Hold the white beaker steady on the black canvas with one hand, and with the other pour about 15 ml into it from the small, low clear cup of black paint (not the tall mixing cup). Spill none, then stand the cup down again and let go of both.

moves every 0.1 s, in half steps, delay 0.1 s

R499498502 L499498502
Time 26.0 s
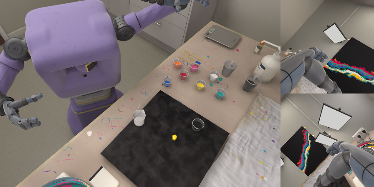C554 R422631333598496521521491403083t517489604i526592607m507592607e327689368 L546584404532502405406511468082t517511604i526408607m507408607e553624486

R503500503 L503500497502502501500
R510502501499500502500 L508506488504504499500
R521506501498498506500 L518516472509508499500
R533512502499498508500 L529526457513512500500
R547518505499498510500 L537538445517516499500
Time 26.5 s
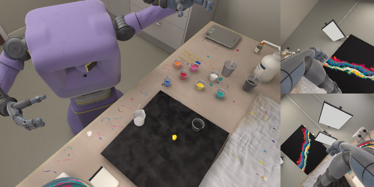C554 R427633333597500522522492403083t517489604i526592607m507592607e330689366 L550588397527508404404513474082t517511604i526408607m507408607e554627485

R559522507498496512500 L543548440520518498500
R565526509497496516500 L545558439520518498500
R566530511497496516500 L542564442522520499500
R567534514497496516500 L539568446522520499500
R566536516497496516500 L537572451520520498500
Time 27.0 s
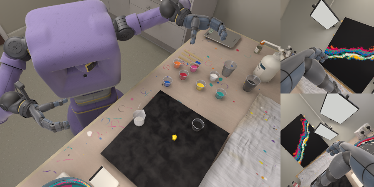C554 R444642335596514526527493404083t517489604i526592607m507592607e343689361 L562606380510527404402518495082t517511604i526408607m507408607e556635484

R565538519497496516500 L537576453522520499500
R561540520497496516500 L535578457523520499500
R558542523498496514500 L532580460524522497500
R555546525499498515500 L529584463524522497500
R553548526499498515500 L525586468524522497500
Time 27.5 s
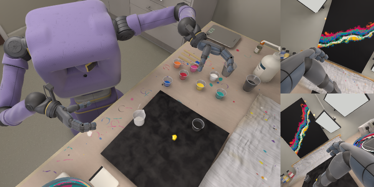C554 R462655341592528528531495405083t517489604i526592607m507592607e355691360 L572629368492548413403518519082t517511604i526408607m507408607e558639482

R551550525498496514500 L521588473524522497500
R548552526498496514500 L519590481523522499500
R544554527498496514500 L515592486523522499500e503504484
R541556528498496514500 L511594491524522497500e503502478
R539558528497496516500 L511596493524520497500e502500480
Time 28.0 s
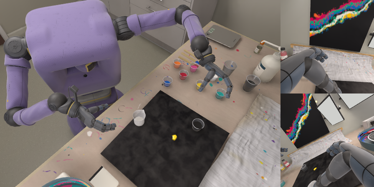C554 R475670348586541531535497406083t517489604i526592607m507592607e365694361 L577656363476567429410512542082t517511604i526408607m507408607e558641479

R537556527498498514500 L509594499524520497500
R533556528498498512500 L508596503523520499500
R527550526498496512500 L505588504520520498500
R522542522499496510500 L504578506518518497500
R514530515498498506500 L502558507515512499500
